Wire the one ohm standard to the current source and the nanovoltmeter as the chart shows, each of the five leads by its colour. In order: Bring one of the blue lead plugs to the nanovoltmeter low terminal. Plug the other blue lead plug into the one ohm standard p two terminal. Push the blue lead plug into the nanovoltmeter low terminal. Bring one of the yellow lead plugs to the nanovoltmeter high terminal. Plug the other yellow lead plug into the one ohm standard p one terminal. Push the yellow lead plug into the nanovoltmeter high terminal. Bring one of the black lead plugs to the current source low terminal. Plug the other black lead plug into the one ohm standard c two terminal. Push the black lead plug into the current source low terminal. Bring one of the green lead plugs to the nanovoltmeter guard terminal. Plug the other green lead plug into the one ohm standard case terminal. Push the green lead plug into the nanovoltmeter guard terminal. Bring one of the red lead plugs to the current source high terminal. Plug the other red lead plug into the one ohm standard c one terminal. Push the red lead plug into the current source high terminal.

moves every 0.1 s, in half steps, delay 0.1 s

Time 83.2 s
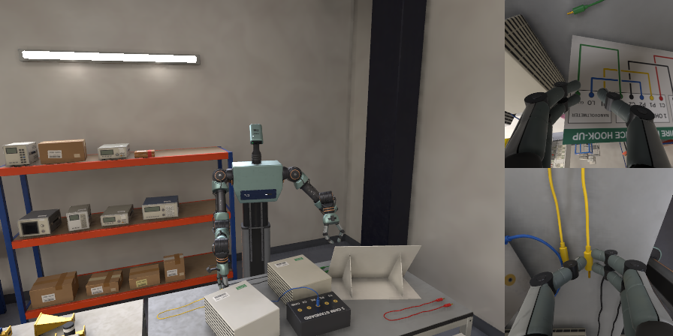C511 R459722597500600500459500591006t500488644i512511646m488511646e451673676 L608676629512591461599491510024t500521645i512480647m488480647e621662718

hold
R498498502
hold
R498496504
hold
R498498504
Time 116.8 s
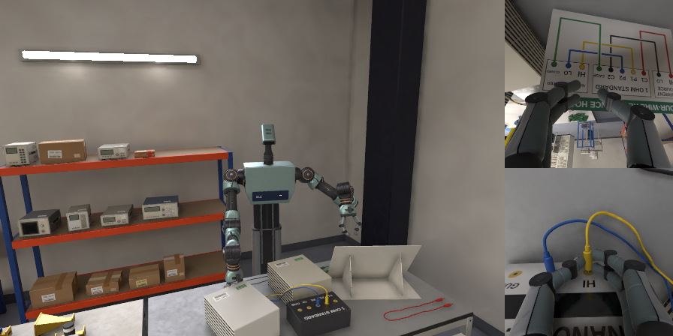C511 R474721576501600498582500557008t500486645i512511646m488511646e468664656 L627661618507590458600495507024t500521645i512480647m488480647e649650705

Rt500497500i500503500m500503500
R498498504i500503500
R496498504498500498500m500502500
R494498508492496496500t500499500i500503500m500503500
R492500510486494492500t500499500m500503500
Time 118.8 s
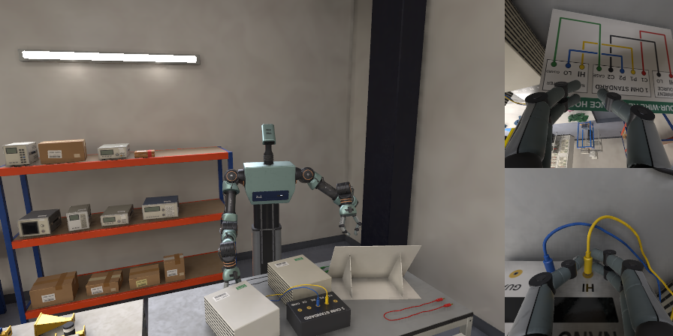C511 R473721577510598486579500561008t500485646i512510647m488511647e463671665 L627661618507590458600495507024t500521645i512480647m488480647e649650705

Rt500527485i500481490m500480490
R500500502
R504500496
R508498490i500481491
R510498486
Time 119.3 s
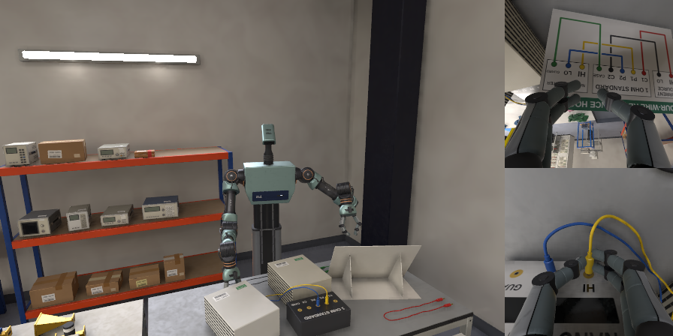C511 R473721577510598485579501561005t500489645i512511646m488511646e463671665 L626661618507590458600495507024t500521645i512480647m488480647e649650705

R512496484
R514496482
R516496480
R514496482
hold
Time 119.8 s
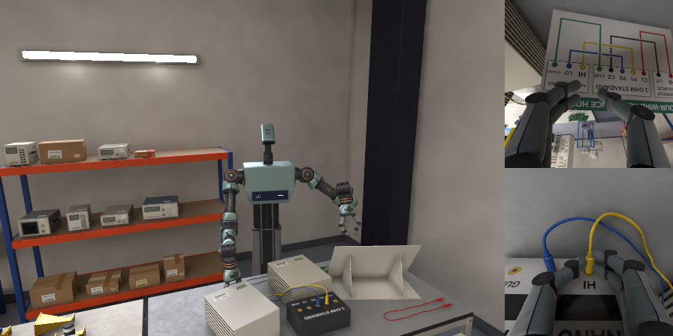C511 R474721575510599486579501561005t500490645i512511646m488512646e465669663 L626660619507590457600495507024t500521645i512480647m488480647e649650704

hold
hold
R506496492
R502498498
R498498502
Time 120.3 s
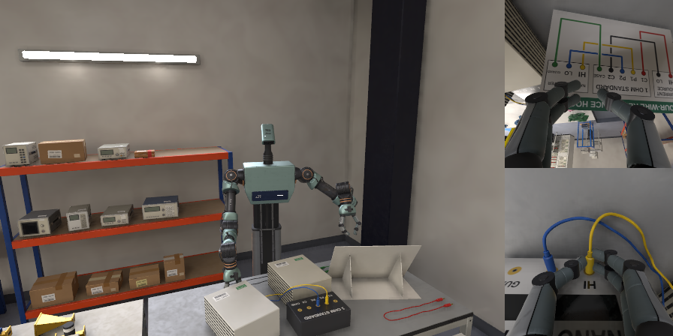C511 R474721575510599486579501561005t500490645i512511646m488512646e464669662 L626660619507590457600495507024t500521645i512480647m488480647e649650704

R496500506
R496500506
R496500506
hold
hold
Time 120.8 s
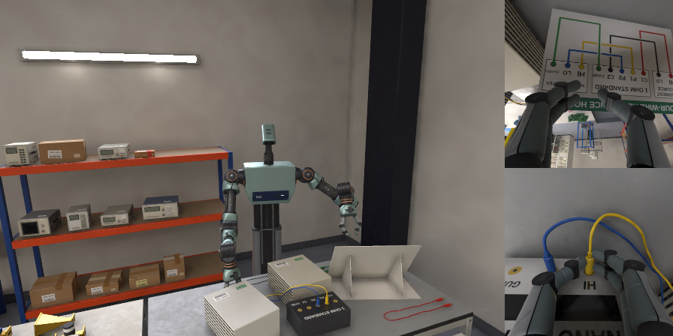C511 R474721576511598485579501561005t500490645i512511646m488512646e463670664 L627661618507590458600495507024t500521645i512480647m488480647e649650705

Rt500522488i500483492m500482492
Rt500510494i500493496m500492496
Rt500495500i500505500m500504500
Rt500490501i500509500m500508500
Rt500489501i500509501m500508500
hold
Rt500497500i500502500m500502500
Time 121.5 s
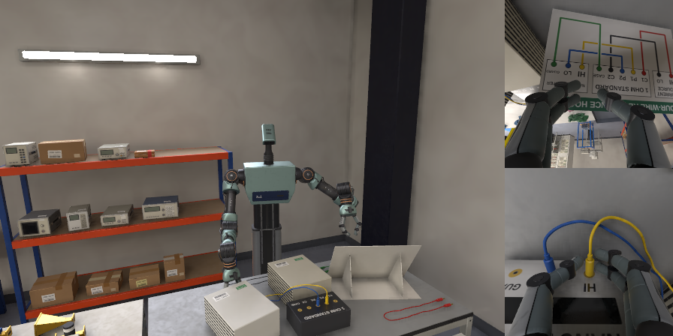C511 R473722576510598485579501561020t500481645i512518646m488518646e463671665 L627661618507590458600495507024t500521645i512480647m488480647e649650705

hold
Rt500501500
hold
hold
hold
R498482506
